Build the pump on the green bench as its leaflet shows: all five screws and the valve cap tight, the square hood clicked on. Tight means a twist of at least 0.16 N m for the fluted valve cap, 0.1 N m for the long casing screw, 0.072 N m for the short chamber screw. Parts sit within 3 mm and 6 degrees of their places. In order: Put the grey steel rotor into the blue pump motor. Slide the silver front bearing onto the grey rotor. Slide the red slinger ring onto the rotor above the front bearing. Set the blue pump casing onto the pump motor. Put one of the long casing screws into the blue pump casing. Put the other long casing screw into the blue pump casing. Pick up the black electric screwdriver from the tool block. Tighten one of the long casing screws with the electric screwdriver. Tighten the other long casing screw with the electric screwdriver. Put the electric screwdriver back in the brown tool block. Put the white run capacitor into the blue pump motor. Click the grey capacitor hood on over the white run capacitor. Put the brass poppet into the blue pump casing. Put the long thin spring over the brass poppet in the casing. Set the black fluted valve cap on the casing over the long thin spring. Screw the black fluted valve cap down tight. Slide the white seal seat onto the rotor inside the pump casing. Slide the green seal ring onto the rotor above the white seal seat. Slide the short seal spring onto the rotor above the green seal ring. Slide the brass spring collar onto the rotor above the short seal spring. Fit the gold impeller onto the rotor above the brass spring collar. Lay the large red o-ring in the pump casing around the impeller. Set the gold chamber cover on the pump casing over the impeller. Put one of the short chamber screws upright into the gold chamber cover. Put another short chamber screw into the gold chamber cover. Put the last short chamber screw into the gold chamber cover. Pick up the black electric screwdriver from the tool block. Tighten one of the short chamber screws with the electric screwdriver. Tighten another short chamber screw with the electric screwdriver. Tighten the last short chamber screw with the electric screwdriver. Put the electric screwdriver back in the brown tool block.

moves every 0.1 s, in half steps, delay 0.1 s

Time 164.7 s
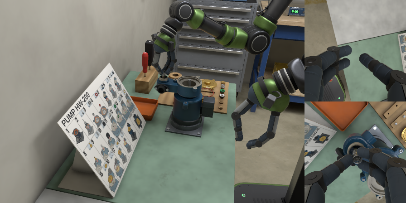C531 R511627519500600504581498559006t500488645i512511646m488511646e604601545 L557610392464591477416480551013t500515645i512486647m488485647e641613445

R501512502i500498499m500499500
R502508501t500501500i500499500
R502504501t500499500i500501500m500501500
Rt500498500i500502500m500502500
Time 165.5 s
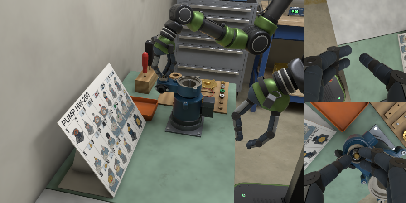C531 R511628519500600504581498559014t500484646i512515647m488515647e605602545 L557610392464591477416480551013t500515645i512486647m488485647e641613445

Rm500501500
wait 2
R503492503t500496500i500504500m500504500
R503482503
R503464505
R506452510500498500500t500497500i500504500m500504500
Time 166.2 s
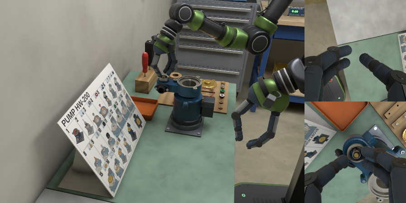C531 R511625519500600504581498559022t500480646i512519647m488519647e604601545 L557610392464591477416480551013t500515645i512486647m488485647e641613445

R515456531500492500500t500489500i500511500m500511500
R529474557500488500500t500486500i500515500m500515500
R542502585498482499500i500512500m500512500
R551528606498476499500t500494500
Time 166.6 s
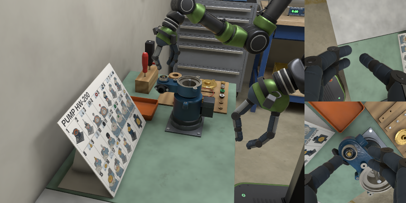C531 R516621529499600504576498565049t500466646i512533647m488533647e606602548 L557610392464591477416480551013t500515645i512486647m488485647e641613445

R555546616498474499500
R556556618498474499500
R555562616499474498500
R553564615499474498500
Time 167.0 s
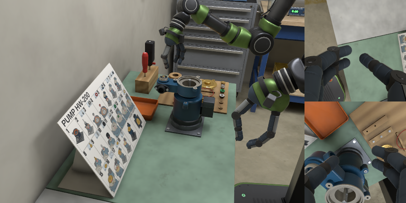C531 R524630546499600502566499575052t500465646i512534647m488534647e616607556 L557610392464591477416480551013t500515645i512486647m488485647e641613445

R553566615500474500500
R553568615500474500500
R555568614500474500500
R555566614499474498500
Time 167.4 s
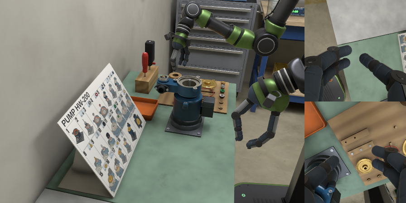C531 R534643568499600502552499585052t500465646i512534647m488534647e623609561 L557610392464591477416480551013t500515645i512486647m488485647e641613445

R555566614499474498500
R553566613499474498500
R553568613500474500500
R553566613500474500500
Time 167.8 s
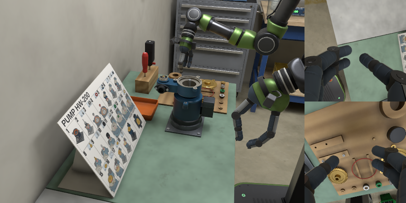C531 R542654587499600500539500592052t500465646i512534647m488534647e626610565 L557610392464591477416480551013t500515645i512486647m488485647e641613445

R552564611500474500500
R547560603501476498500
R538548582501482498500
R529534557501488498500
